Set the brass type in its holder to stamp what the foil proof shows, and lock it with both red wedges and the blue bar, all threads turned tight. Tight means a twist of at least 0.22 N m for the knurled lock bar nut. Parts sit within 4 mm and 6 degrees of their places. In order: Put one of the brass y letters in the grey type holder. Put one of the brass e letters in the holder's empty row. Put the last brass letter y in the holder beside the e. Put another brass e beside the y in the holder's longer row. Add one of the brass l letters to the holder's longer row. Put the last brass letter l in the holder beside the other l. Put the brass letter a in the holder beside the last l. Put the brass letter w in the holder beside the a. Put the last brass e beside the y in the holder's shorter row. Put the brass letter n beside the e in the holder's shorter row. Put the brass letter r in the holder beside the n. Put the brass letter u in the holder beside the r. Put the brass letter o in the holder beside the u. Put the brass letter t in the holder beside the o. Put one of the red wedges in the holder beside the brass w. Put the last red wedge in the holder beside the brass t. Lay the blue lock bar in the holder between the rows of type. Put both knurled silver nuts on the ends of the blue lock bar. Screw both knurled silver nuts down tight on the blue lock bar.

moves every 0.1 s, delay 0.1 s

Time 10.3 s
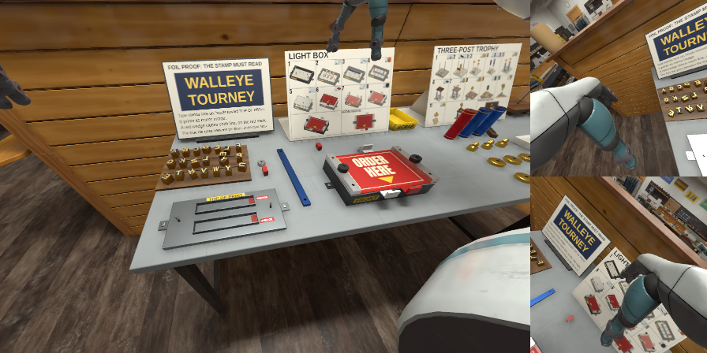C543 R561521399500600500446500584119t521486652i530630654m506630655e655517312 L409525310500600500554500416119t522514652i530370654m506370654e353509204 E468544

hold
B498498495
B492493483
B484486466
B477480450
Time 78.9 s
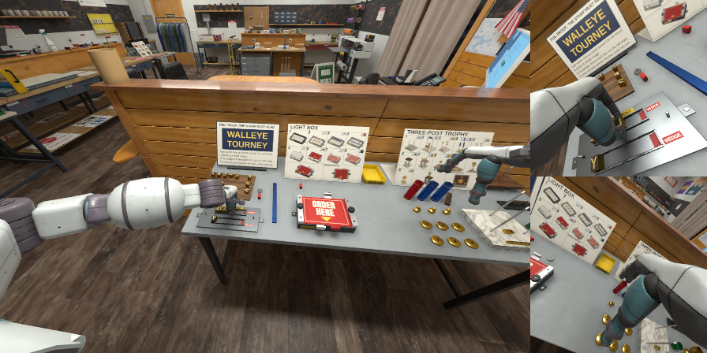C542 R658600355500600500512500599119t521486652i530630654m506630655e670575221 L464662379500600500495500400008t521463653i524424655m509445579e362582302 E507542

Lt500501500i500500499m500501500
Li500499500m500501500
hold
Lt500501500i500499500
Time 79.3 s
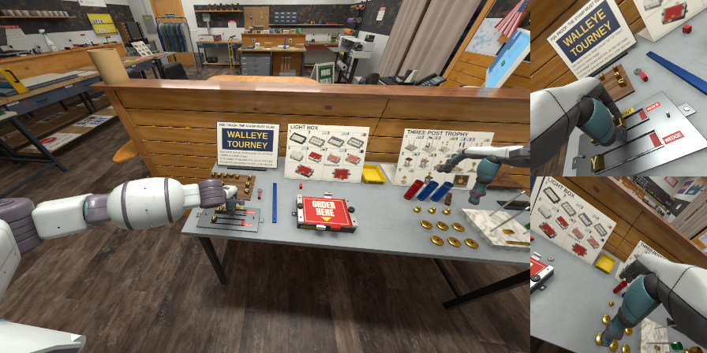C542 R658600355500600500512500599119t521486652i530630654m506630655e670575220 L464662379500600500495500400011t521465653i524422655m509445579e362582301 E507542

Lt500502500i500498500
Lt500504500i499496500
Li499496500
Lt500501500i499497500m500501506
Lt500499500m500502509
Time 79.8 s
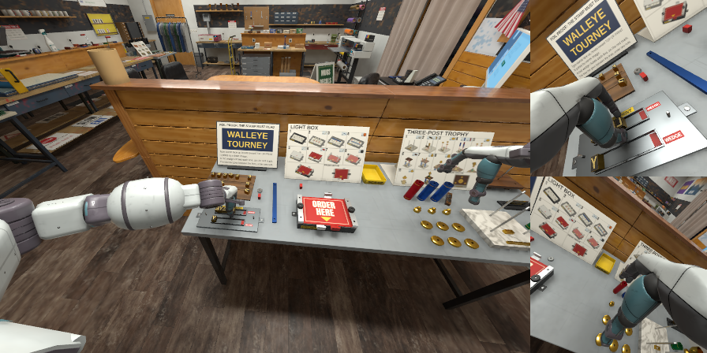C542 R658600355500600500512500599119t521486652i530630654m506630655e670575220 L464662378500600500495500400016t521468653i523418655m509445579e362582301 E507542

Lm499500511
hold
Lm500498504
Lm500500503
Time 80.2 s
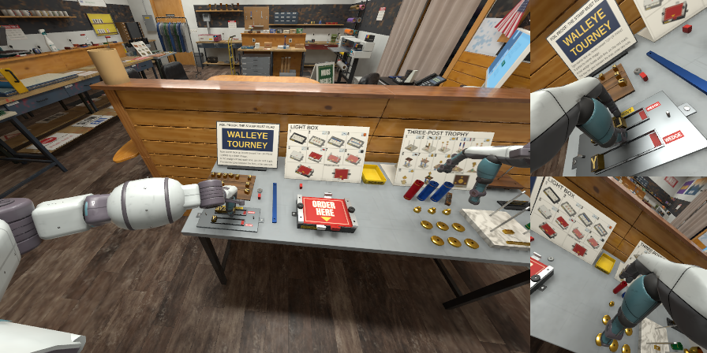C542 R658600355500600500512500599119t521486652i530630654m506630655e670575220 L464662378500600500495500400015t521467653i523417655m508446590e362582301 E507542

hold
L500496500m500500502
L500491500
L498485504
L495480509
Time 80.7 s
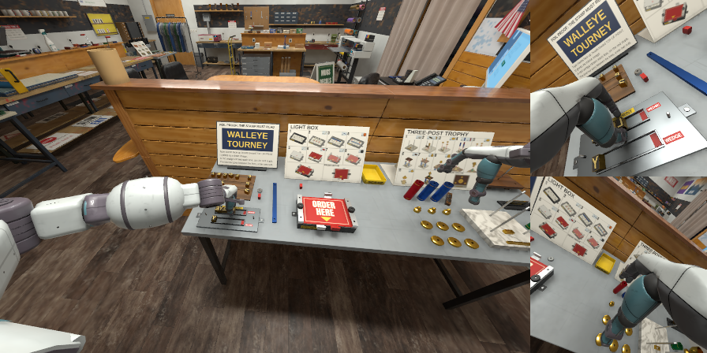C542 R658600355500600500512500599119t521486652i530630654m506630655e670575220 L464661378500600500495500400015t521467653i523417655m509446593e361582301 E507542

L486480525e496484503
L475484544500501500500e497483504
L467490557500502500500e499486505
L464495560e502490507
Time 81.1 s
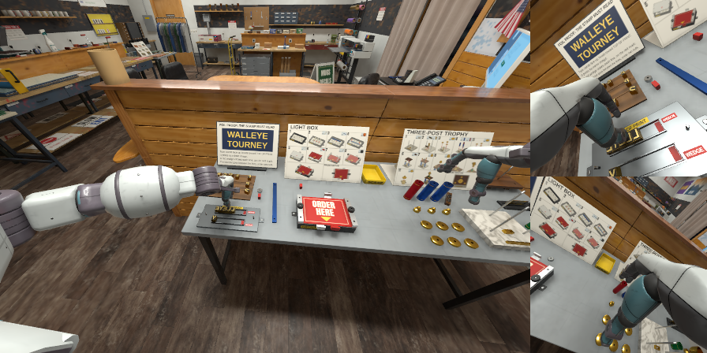C542 R658600356500600500512500599119t521486652i530630654m506630655e670575221 L459653389499600500495500400015t521467653i523417655m509446593e360577303 E507542

L464497561500501499500e505493509
L465498561501502499500e508495512
L465500561e512497514
L465503560501502500500e516499517
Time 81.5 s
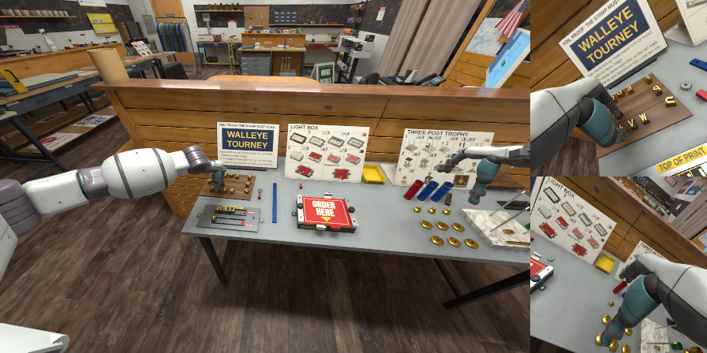C542 R658600355500600500512500599119t521486652i530630654m506630655e670575220 L444652413500600499492499400015t521467653i523417655m509446593e362573306 E507542

L468503555e517501517
L473506545e517503516
L481509533e514504513
L487508523502501501500
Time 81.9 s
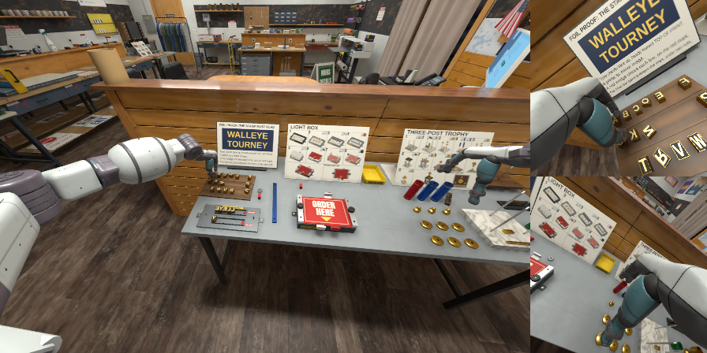C542 R658600355500600499512501599119t521486652i530630654m506630655e670575220 L431653434501600498490499401015t521467653i523417655m509446593e369573313 E507542

L493509512
L497506505
hold
L500503500
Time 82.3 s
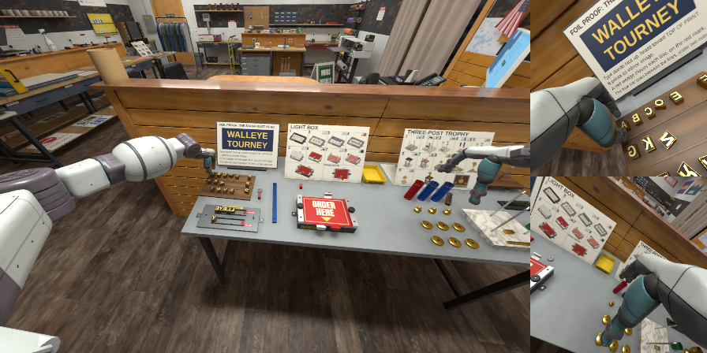C542 R658599355500600500512500599119t521486652i530630654m506630655e670575220 L427656441500600500489500401015t521467653i523417655m509446593e373574316 E507542

hold
L500501500
hold
hold
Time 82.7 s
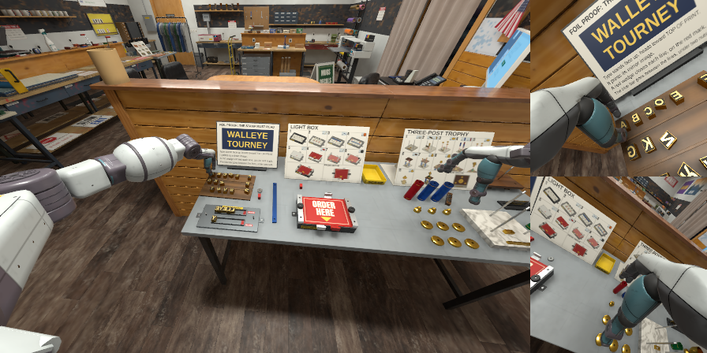C542 R658600355500600500512500599119t521486652i530630654m506630655e670575220 L427657441500600500489500401015t521467653i523417655m509446593e373575316 E507542

hold
L501503500
L501505500
L501507500
L500506501
L499506500
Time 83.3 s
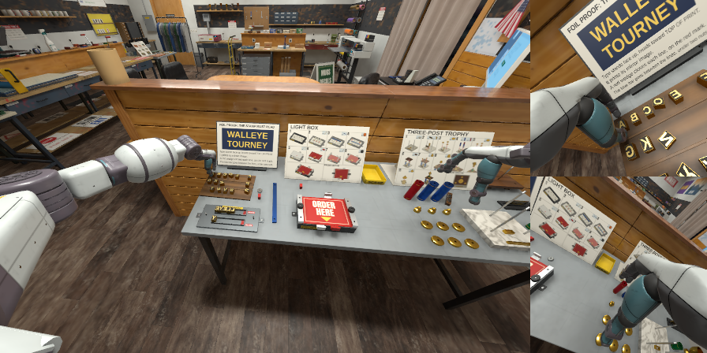C542 R658600355500600500512500599119t521486652i530630654m506630655e670575220 L428658441500600500489500401015t521467653i523417655m509446593e373575316 E507542

L499506500
L499506500
L500506500
L500504500
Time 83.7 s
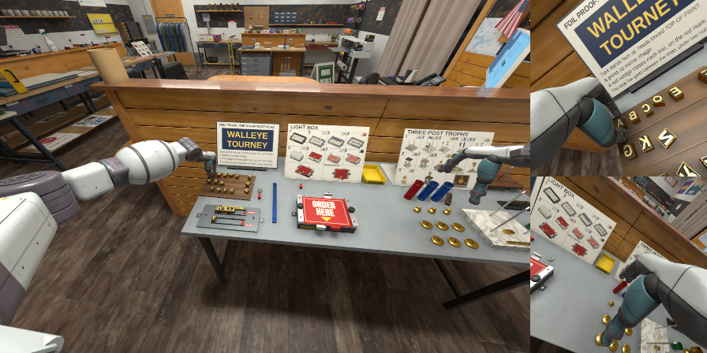C542 R658600355500600500512500599119t521486652i530630654m506630655e670575220 L427661441500600500489500401015t521467653i523417655m509446593e374577316 E507542

L501503500
hold
hold
hold
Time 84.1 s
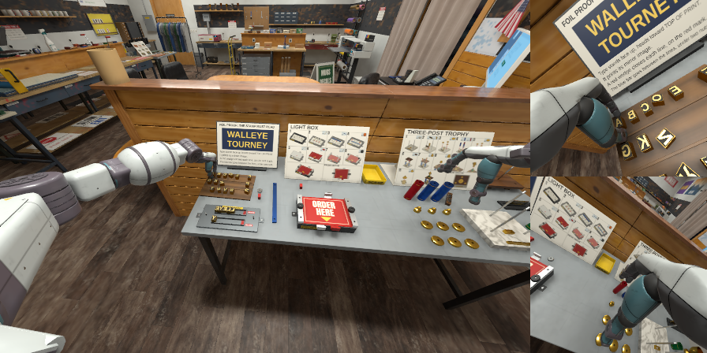C542 R658600355500600500512500599119t521486652i530630654m506630655e670575220 L428662441500600500489500401015t521467653i523417655m509446593e374577317 E507542

Lt500497500i501505500
Lt500495500i501506500
Lt500495500i501507500
Lt500495500i500501500
Lt500498499i500504499
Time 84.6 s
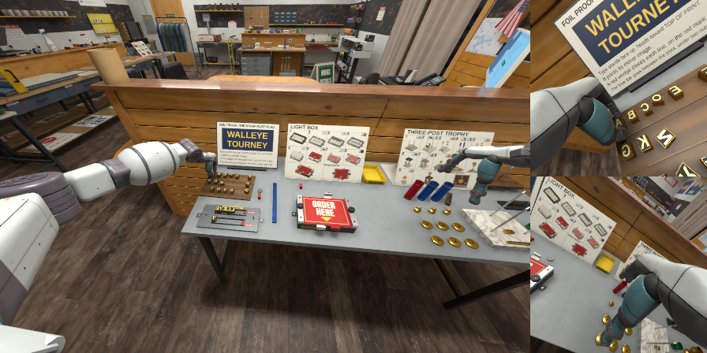C542 R658600355500600500512500599119t521486652i530630654m506630655e670575220 L428662441500600500489500401009t521463654i523422656m509446593e374577316 E507542

Lt500493498i501509497m500500498
Lt501488497i502515496m500501496
Lt501486496i502515495
L500497500m500500496
L500493500t501485496i502514496m500500496
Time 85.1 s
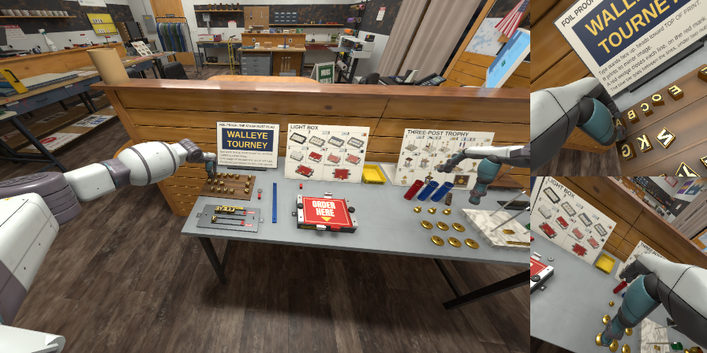C542 R658600355500600500512500599119t521486652i530630654m506630655e670575220 L428662441500600500489500401007t521463653i524424655m509446590e374577316 E507542

L500486499t502486496m500500496
L502480497m500500496
L508478487
L521481469m500500496e484490488
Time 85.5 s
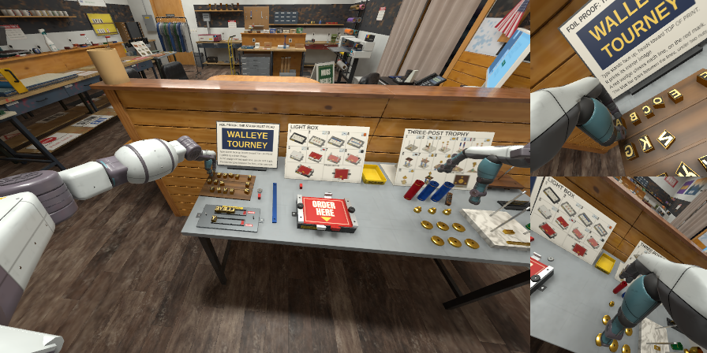C542 R658600355500600500512500599119t521486652i530630654m506630655e670575220 L428657440500600500489500401007t521462653i524423655m509446585e373575316 E507542

L531487453e481492484
L535491446499499500500m500500496e482496483
L536496443e485501485
L537498443499499499500e489503487
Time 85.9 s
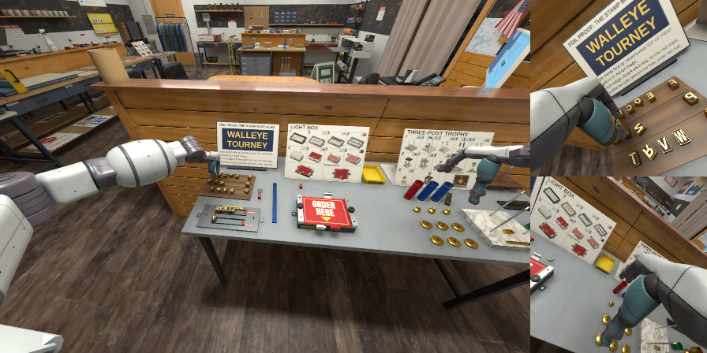C542 R658600356500600500512500599119t521486652i530630654m506630655e670575221 L439651425499600501490501401007t521462653i523423655m509446581e366573310 E507542

L537500444499499499500m500498499e492503490
L537501444499499500500e496505493
L538504443499499500500e499508496
L538504444499499500500e502510498
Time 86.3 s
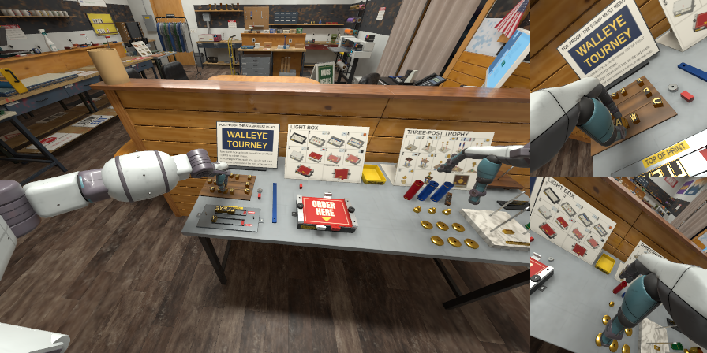C542 R658600355500600500512500599119t521486652i530630654m506630655e670575220 L454651402500600501492501400008t521462653i523423655m509444579e362574305 E507542

L534507449499499500500e505512500
L528510458e506513501
L520513470498499500500e506511502
L510514485
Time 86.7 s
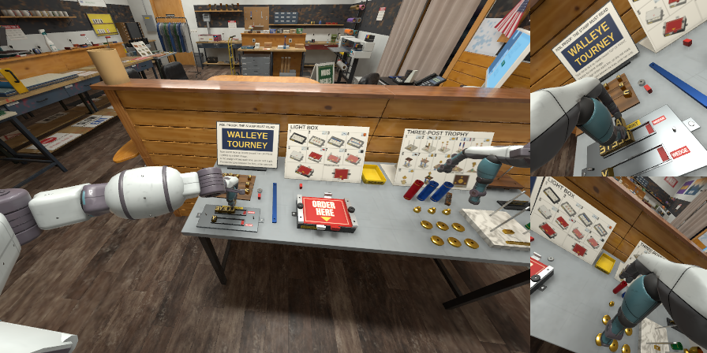C542 R658600355500600500512500599119t521486652i530630654m506630655e670575221 L467653381500600501493501400008t521462653i523423655m509444579e362579304 E507542

L503512496
L500509500
L500504500
hold
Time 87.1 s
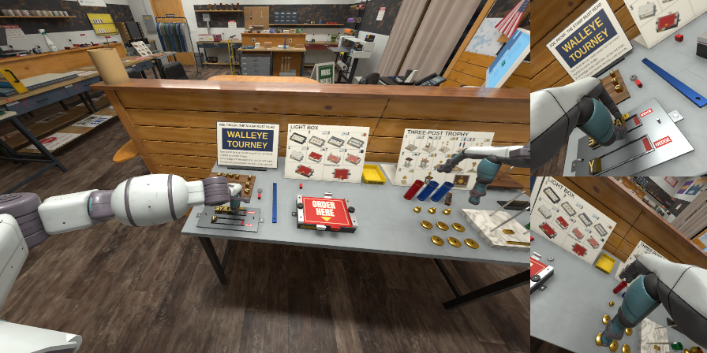C542 R658600355500600500512500599119t521486652i530630654m506630655e670575220 L470658377500600500494500400008t521462653i523423655m509444579e364582304 E507542

L500501500
hold
hold
hold
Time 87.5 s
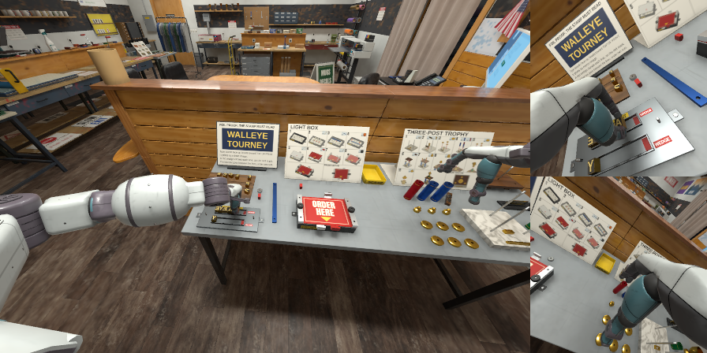C542 R658600355500600500512500599119t521486652i530630654m506630655e670575220 L470659378500600500494500400008t521462653i523423655m509444579e364582304 E507542

L501500500500499500500
L501502501500497500500
L501503502500496500500
L500505502
L500505501
